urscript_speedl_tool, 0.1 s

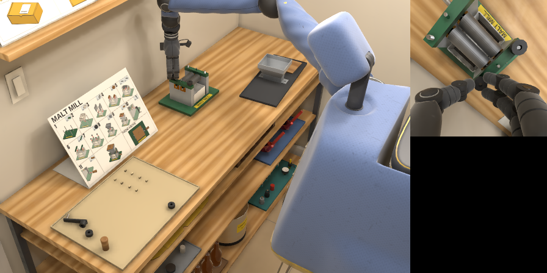R -136 1148 1877, -1 100 1, 12 1 -99, 12, tips 0 -18 176, 15 17 178, -15 16 177. Base. Camera 1297, 0 63 78, 100 -1 0

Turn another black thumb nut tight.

speedl(in_tool([0.005, 0.007, 0.002, 0.02, 0.01, 1.89]), a=5)
rq_move(255)
set_thumb([0.000, 0.000, 0.000])
set_index([0.000, 0.000, 0.000])
set_middle([0.000, 0.000, 0.000])
set_base([0.000, 0.000, 0.00])
